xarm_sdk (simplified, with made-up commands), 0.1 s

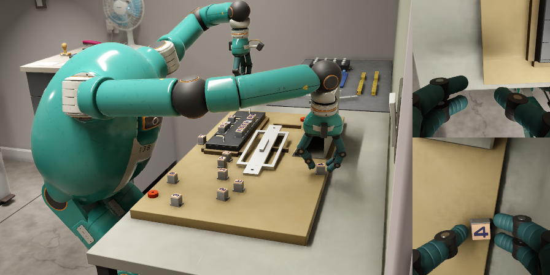R 679 -124 52, -3 17 -98, 98 19 0, 26, tips 0 -22 145, 12 21 146, -12 21 147. L 339 347 138, 1 0 -100, -10 -99 0, 27, tips 0 22 145, 12 -22 146, -12 -22 146. Base. Camera 806 -1202 539, -34 87 -36, 94 35 -6
right.set_servo_cartesian([678.7, -123.6, 52.4, 180.0, -10.1, 101.2])
right.set_gripper_position(175)
right.move_thumb(0.0, -22.0, 145.5)
right.move_index(11.5, 20.8, 146.4)
right.move_middle(-11.5, 21.3, 146.5)
left.set_servo_cartesian([339.0, 347.3, 137.7, 179.8, -0.6, -5.8])
left.set_gripper_position(181)
left.move_thumb(0.0, 22.3, 145.4)
left.move_index(11.5, -21.7, 146.3)
left.move_middle(-11.5, -21.8, 146.4)
base.move(0.0, 0.0, 0.0)

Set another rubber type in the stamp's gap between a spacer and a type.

right.set_servo_cartesian([678.1, -122.7, 49.8, 180.0, -10.1, 101.2])
right.set_gripper_position(173)
right.move_thumb(0.0, -22.1, 145.4)
right.move_index(11.5, 20.9, 146.4)
right.move_middle(-11.5, 21.4, 146.5)
left.set_servo_cartesian([338.8, 347.4, 137.5, 179.8, -0.6, -5.8])
left.set_gripper_position(183)
left.move_thumb(0.0, 21.8, 145.4)
left.move_index(11.5, -21.8, 146.3)
left.move_middle(-11.5, -21.9, 146.3)
base.move(-0.1, 0.1, 0.0)
